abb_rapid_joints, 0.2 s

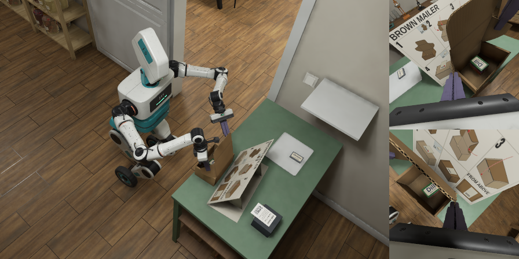R joints 93 29 -62 75 -107 103 5, 610 -190 173, 32 5 -95, 57 -81 15, 2. L joints 87 33 -70 104 -118 75 30, 594 53 157, 63 -32 -71, -58 -80 -15, 2. Torso joints 206. Base. Camera 953 -1000 1666, -29 52 -80, 82 56 7
T_ROB_R: MoveAbsJ [93.2,29.1,-62.3,75.0,-106.5,103.4,5.0], vmax, fine, tool0;
T_ROB_R: g_MoveTo 1.7;
T_ROB_L: MoveAbsJ [87.4,33.4,-70.1,104.0,-117.7,75.2,30.2], vmax, fine, tool0;
T_ROB_L: g_MoveTo 1.7;
Set_torso [205.9];
Set_base [0.0,0.0,0.0];

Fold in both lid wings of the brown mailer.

T_ROB_R: MoveAbsJ [92.6,28.9,-62.0,77.0,-107.6,103.9,15.9], vmax, fine, tool0;
T_ROB_R: g_MoveTo 0.0;
T_ROB_L: MoveAbsJ [87.6,30.2,-71.3,106.3,-124.0,79.8,43.8], vmax, fine, tool0;
T_ROB_L: g_MoveTo 0.0;
